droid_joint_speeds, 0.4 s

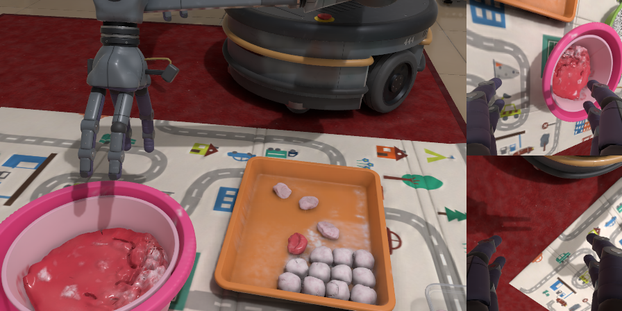R joints 27 39 -44 132 52 -115 -26, 477 -123 280, 0 0 -100, 0 100 0, 151, tips 22 -87 176, 22 87 176, -22 87 176, -22 -87 176. L joints 49 32 -60 77 35 -84 -95, 775 283 172, 24 25 -94, 64 69 35, 151, tips 22 88 176, 22 -88 176, -22 -88 176, -22 88 176. Torso joints 18. Camera 995 891 593, -49 -66 -56, -80 59 1

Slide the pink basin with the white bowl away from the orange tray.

[0.00, 0.00, 0.00, 0.00, 0.00, 0.00, 0.00, 0.00, 0.000, 0.000, 0.000, 0.000, 0.000, 0.000, 0.000, 0.000, 0.000, 0.000, 0.000, 0.000, -0.03, 0.09, 0.06, 0.46, 0.00, -0.33, 0.18, 0.00, 0.000, 0.000, 0.000, 0.000, 0.000, 0.000, 0.000, 0.000, 0.000, 0.000, 0.000, 0.000, 0.000]
